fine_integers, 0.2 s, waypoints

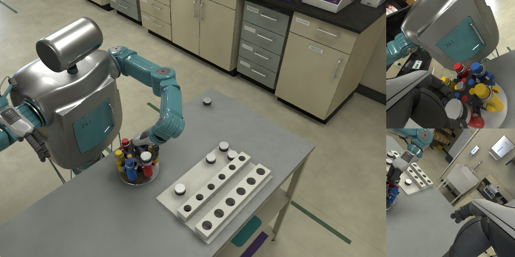R 299 -314 322, 0 0 -100, 100 -1 0, 96, tips 15 -12 123, 21 106 124, 4 106 125. L 477 -44 139, 0 -1 -100, 94 33 -1, 39, tips 17 -19 124, 21 -73 126, 4 -73 125. Base. Camera 1035 -568 1016, -40 59 -70, 83 56 1
29944,-31395,32173,22298,22083,-10,9600,1501,-1206,12306,2122,10567,12424,404,10635,12532,47675,-4367,13939,18135,25624,-183,3930,1653,-1860,12448,2077,-7321,12566,408,-7258,12542,0,0,0

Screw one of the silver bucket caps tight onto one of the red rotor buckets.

29942,-31364,32179,22298,22083,-9,9600,1500,-1198,12309,2123,10560,12426,403,10630,12534,47688,-4371,13971,18134,25626,-180,4149,1553,-1860,12448,2074,-7459,12565,411,-7397,12538,-4,-3,-1
